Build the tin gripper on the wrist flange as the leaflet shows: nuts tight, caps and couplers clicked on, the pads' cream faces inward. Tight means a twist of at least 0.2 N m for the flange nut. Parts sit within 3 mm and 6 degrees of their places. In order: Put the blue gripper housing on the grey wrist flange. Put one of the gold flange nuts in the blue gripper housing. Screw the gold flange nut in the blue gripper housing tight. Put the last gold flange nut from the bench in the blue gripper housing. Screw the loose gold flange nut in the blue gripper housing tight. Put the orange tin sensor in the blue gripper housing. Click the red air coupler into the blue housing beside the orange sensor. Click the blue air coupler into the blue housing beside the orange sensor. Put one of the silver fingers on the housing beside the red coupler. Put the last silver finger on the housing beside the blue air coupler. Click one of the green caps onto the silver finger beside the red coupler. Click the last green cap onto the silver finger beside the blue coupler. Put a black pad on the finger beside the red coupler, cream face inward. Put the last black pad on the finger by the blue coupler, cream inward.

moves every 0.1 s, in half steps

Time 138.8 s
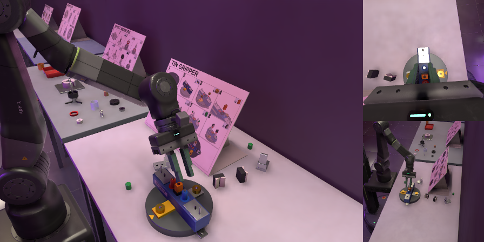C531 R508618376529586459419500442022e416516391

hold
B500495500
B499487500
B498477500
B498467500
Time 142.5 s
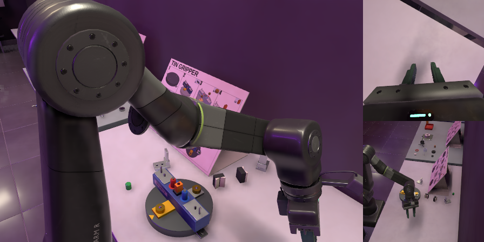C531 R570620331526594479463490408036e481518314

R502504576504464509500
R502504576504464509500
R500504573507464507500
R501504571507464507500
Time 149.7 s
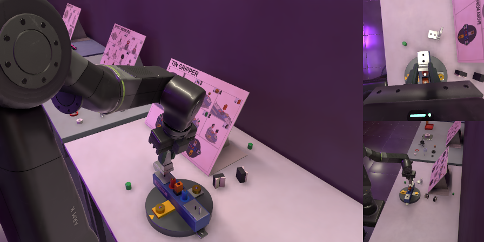C531 R495617395479593530581500558023e463516310

hold
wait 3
R502500500
hold
hold
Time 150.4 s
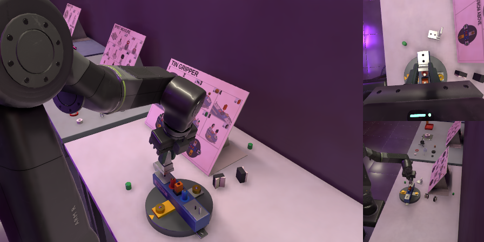C531 R495617395479593529581500559023e463516310

R500498500
hold
R500500500
R500510500
R498518500
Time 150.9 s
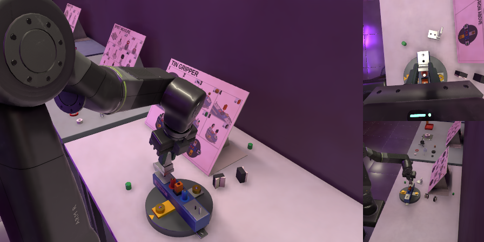C531 R495619395479593529581500559023e463516311

R498522500
R500524498500502502500
R500524498
R500520498
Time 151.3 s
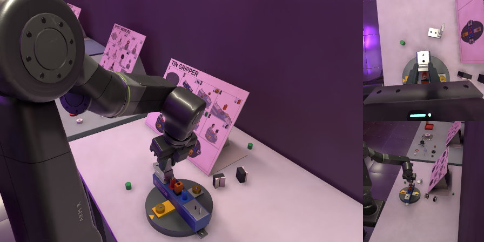C531 R495624395478593529581501558023e465516314

R500510498
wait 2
R500500500500500500514
R498500500500500500507
hold
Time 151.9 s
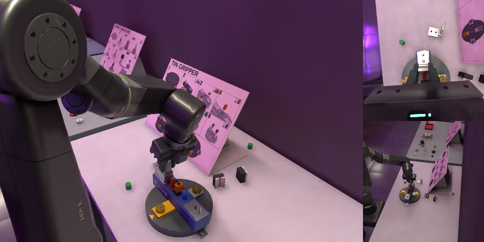C531 R495625395478593529581501558023e465516315

hold
R500500498
hold
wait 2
R500478500
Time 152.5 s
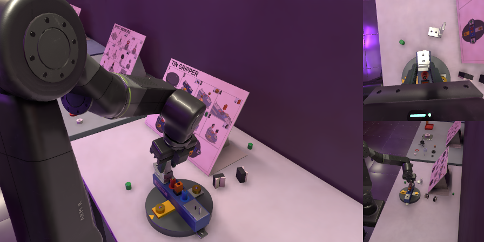C531 R495625395478593529581501558030e465516315

R500456502
R499450516496504497500
R497462538489508496500
R494490566481514492500
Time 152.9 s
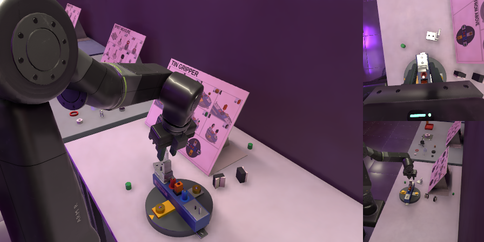C531 R495616399481595526583501555030e464516313

R494518584478518490500
R493534590476520487500
R494538586474522487500
R495542579478522486500
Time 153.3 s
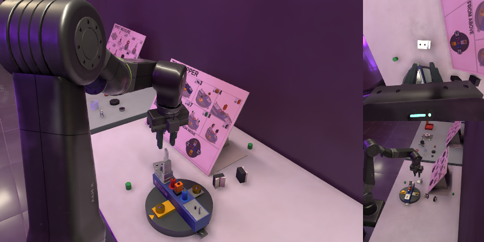C531 R493622418492599510591503542030e466522336

R497546571482518486500
R497542546487512492500
R498536522494506497500
R499520504500504498500
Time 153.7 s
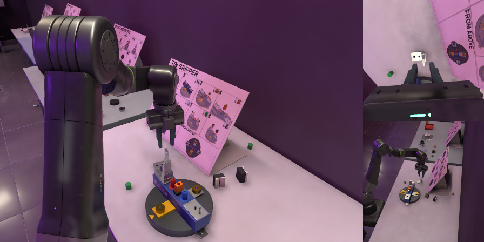C531 R493631429500600500595501532030e466529352

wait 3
R500498498
hold
hold
R501498496
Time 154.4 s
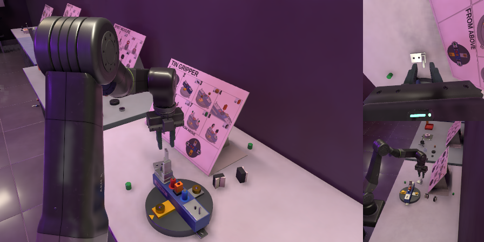C531 R493632429500600500595500532030e466529352

hold
hold
hold
R500510498500498500490
R500524498
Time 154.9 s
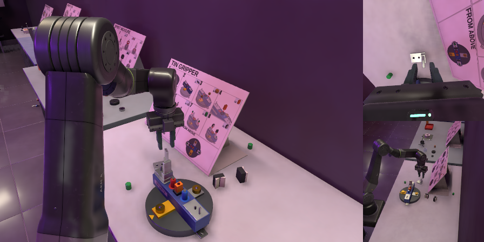C531 R493633429500600500595500532030e466529353

R501536496
R501538496
R500532498
R498522498
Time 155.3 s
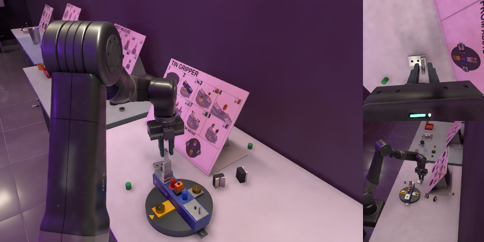C531 R493641429500600500595500532020e466531356

R499510496
hold
R500498498
hold
R500498498500500500480
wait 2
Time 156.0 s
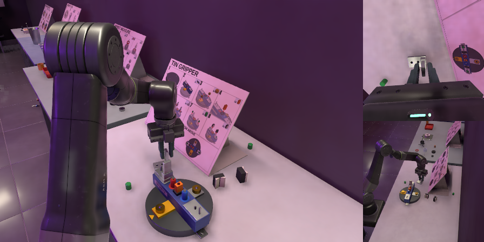C531 R493642429500600500595500532020e467532357

hold
hold
hold
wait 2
R501480496500496500500
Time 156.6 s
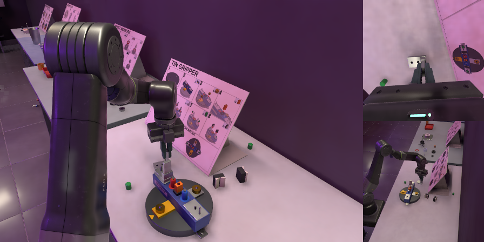C531 R493642429500600500595500532007e467532357

R505462493500490500500
R521456484500482500500
R535460476500472500500
R544468472500466500500
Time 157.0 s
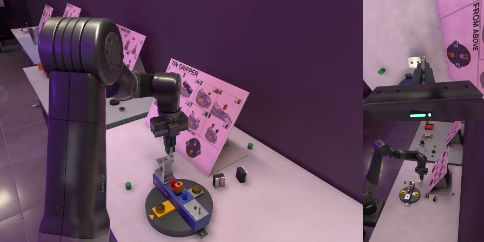C531 R497634426500600500589500545007e468529352

R544474470500464500500
R545478468500464500500
R545480468500464500500
R542482469500464500500
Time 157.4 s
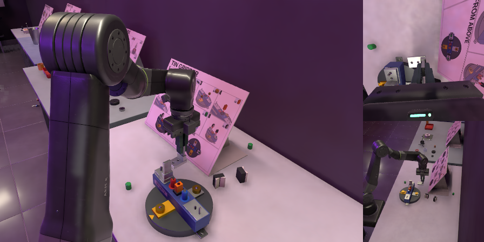C531 R507630420500600500573500568007e471527347

R540484471500464500500
R536484468500464500500
R535482466500464500500
R531482463500464498500
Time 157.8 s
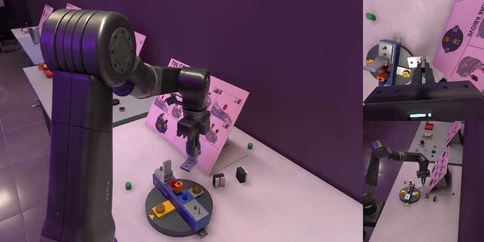C531 R515626414499600500552500585007e474525343

R527482462500464498500
R522482459500464500500
R516482456500464500500
R510482455500462500500
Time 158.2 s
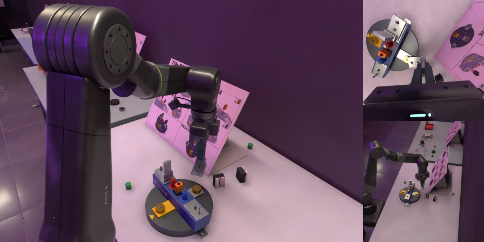C531 R520623405500600500527500596007e474523336

R507482454500464500500
R501484451500464500500
R497482453500464500500
R491482451500464500500
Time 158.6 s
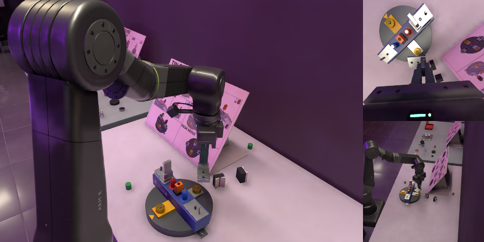C531 R521619395500600500499500600007e472520328

R487484451500464500500
R485484450500464500500
R483484450500464500500
R479484447500464500500
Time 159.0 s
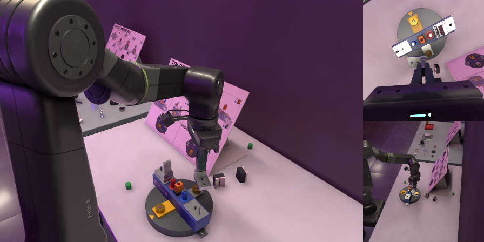C531 R518616385500600501471499596007e468517318

R478486445500464500500
R480492443500466500500
R482500446500470500500
R487510461498478500500
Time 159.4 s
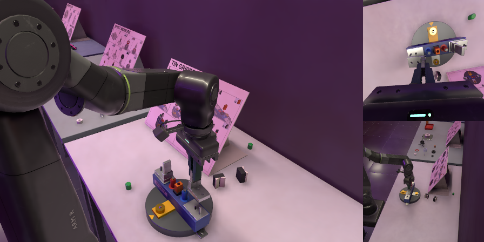C531 R513615373500600501448499585007e463515307

R492518478498486500500
R495514493
R498506498
hold
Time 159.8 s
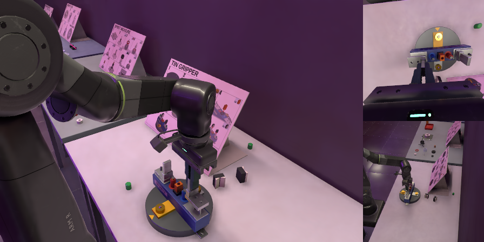C531 R512618370500600500443500582007e462515306

hold
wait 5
R498508502
R498516502
R498518500
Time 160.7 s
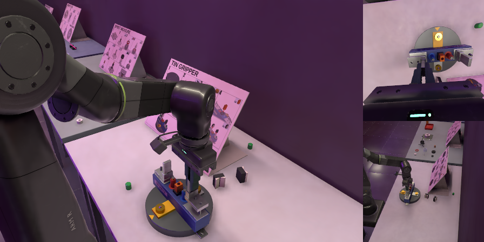C531 R512620371500600500443500582007e463515307

R498518498
R500518500500498500500
R500518500
R500518498
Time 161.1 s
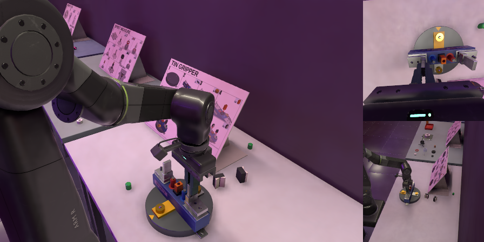C531 R512624371500600500442500582007e464516309

R500514498
R500508498
hold
hold
R500502500500500500514
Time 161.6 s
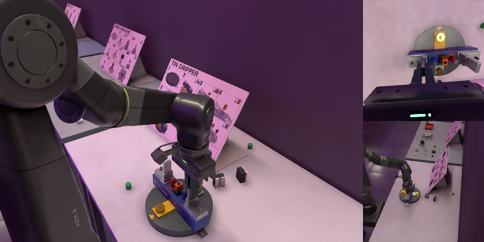C531 R512626370500600500442500582007e464516310

R500502500500500500507
hold
hold
hold
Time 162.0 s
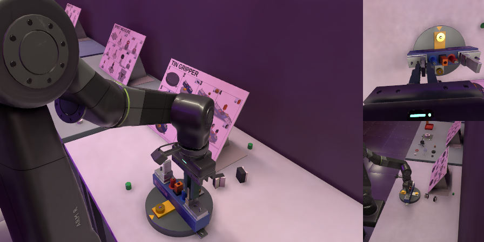C531 R512626371500600500442500582014e464516311

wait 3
R500480498500500500516
R498458500
R492442500505498497500
R479440502509494494500
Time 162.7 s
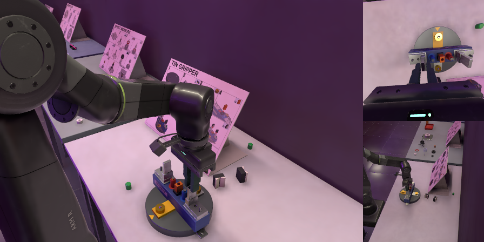C531 R511618371501600501442499581015e462515305

R450464507516488491500
R420494514521484488500
R407518517523482488500
R407532519520482490500
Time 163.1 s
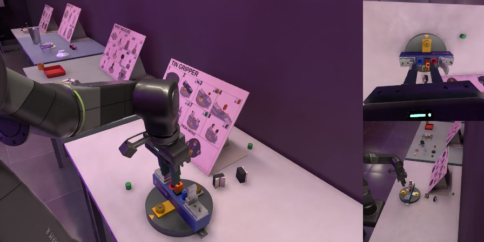C531 R496615373508598516433494574030e456515290

R411538530516480493500
R417538541513480494500
R423540555512480492500
R429540564510480492500
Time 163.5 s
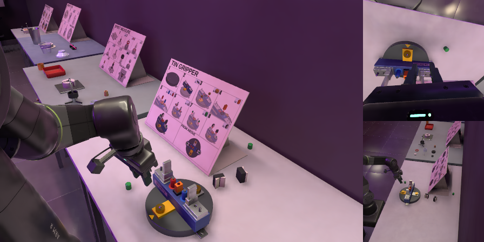C531 R478624382512596527423492563030e459515291

R436542569505480493500
R444546571501482494500
R454554561497484493500
R465560546493488495500
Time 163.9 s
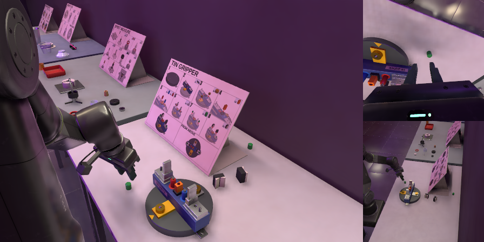C531 R466634396514595529414497552030e456516311

R481556527494492497500
R492544511496494497500
R500522502
hold
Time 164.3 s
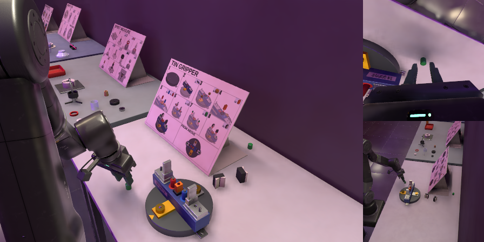C531 R463643400515595526412501548030e453518324

hold
hold
R500500498
R500502498
R504516503
